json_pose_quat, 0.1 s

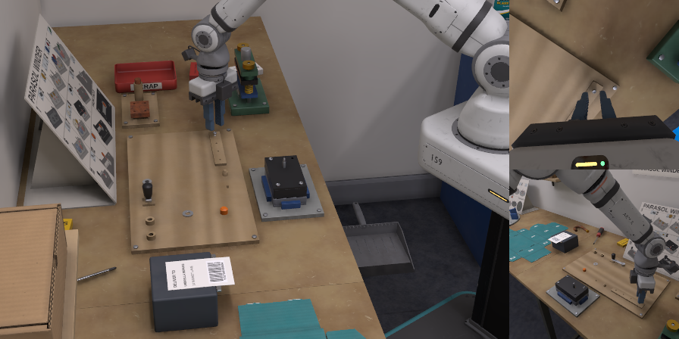R 368 -542 42, -1 1 -100, -98 -18 0, 21. Base. Camera 1316 889 1020, -50 -67 -54, -80 60 0
{"arm": {"position": [0.368, -0.542, 0.042], "rotation": [0.001, -0.768, 0.640, 0.006], "gripper": 0.021}, "base": [0.000, 0.000, 0.000]}

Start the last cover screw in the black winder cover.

{"arm": {"position": [0.368, -0.542, 0.039], "rotation": [0.001, -0.768, 0.641, 0.005]}}
